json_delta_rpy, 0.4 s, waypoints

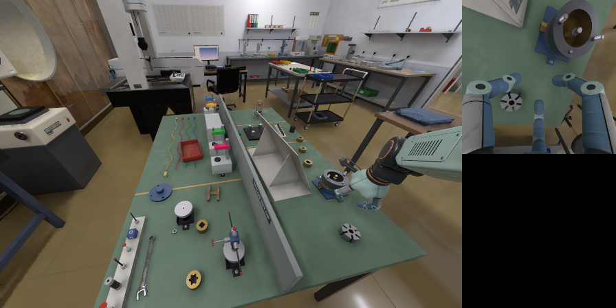R 397 -237 110, 27 -13 -95, -5 -99 12, 54, tips 0 -40 146, 28 16 144, -28 16 144. Base. Camera 67 207 571, 79 -3 -62, -3 -100 0

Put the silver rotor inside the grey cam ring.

{"arm": {"position": {"x": -78.6, "y": 16.1, "z": -33.9}, "rotation": {"roll": 6.7, "pitch": 13.3, "yaw": 7.3}, "grip": 0.49, "thumb": {"thumb_x": 0.0, "thumb_y": -2.3, "thumb_z": 0.7}, "index": {"index_x": 9.0, "index_y": 5.0, "index_z": 2.0}, "middle": {"middle_x": -9.0, "middle_y": 5.0, "middle_z": 2.0}}, "base": {"forward": 0.1, "left": 0.0, "turn_left": 0.0}}
